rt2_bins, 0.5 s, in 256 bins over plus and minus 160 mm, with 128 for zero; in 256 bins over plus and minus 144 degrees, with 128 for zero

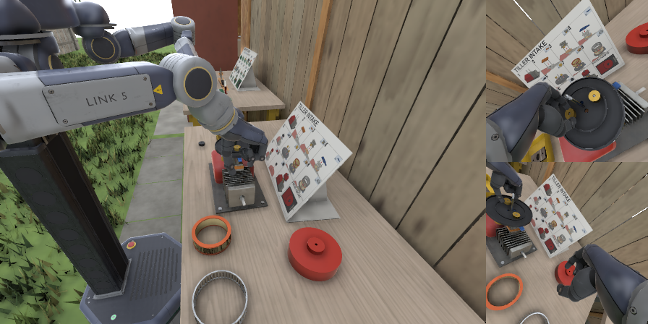R 463 -290 321, 0 0 -100, 90 43 0, 22, tips 14 21 125, 16 72 125, 7 43 74, -10 41 66, -22 39 60. L 501 45 222, 0 1 -100, -100 6 0, 8, tips 16 -31 124, 15 -63 125, 7 -43 70, -10 -40 62, -21 -39 56. Base. Camera 380 -688 606, 18 81 -56, 98 -20 1

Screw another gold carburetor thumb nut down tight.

0 128 128 128 128 128 128 196 128 128 128 128 128 128 128 128 128 128 128 128 128 128 128 127 128 127 128 128 94 233 128 140 131 126 115 132 128 128 129 128 128 128 127 128 128 128 128 128
